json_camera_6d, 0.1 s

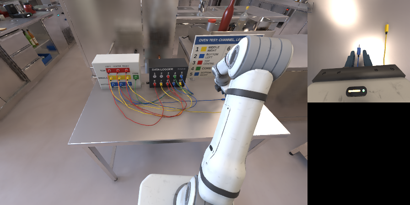R 455 -52 799, 49 52 70, 21 70 -68, 24. Base. Head 3 46. Camera 591, 0 -70 -72
{"arm": {"position": [0.455, -0.052, 0.799], "rotation": [0.843, -0.484, -0.235, 0.214, 0.702, -0.680], "gripper": 0.024}, "base": [0.000, 0.000, 0.000], "head": [0.054, 0.798]}

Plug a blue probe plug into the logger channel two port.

{"arm": {"position": [0.458, -0.050, 0.803], "rotation": [0.849, -0.463, -0.255, 0.180, 0.707, -0.684], "gripper": 0.024}, "base": [0.000, 0.000, 0.000], "head": [0.053, 0.798]}
